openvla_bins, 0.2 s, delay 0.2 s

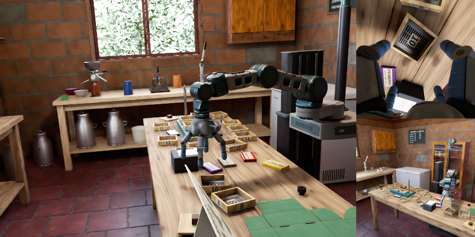R 102 149 1303, 5 97 22, -98 0 21, 145, tips 0 -82 157, 82 0 158, 0 82 158, -82 0 158. Base. Camera 567, -5 -97 -22

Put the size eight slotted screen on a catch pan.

128 128 128 128 128 128 231 128 128 128 128 128 128 128 128 128 128 128 128 148 128 133
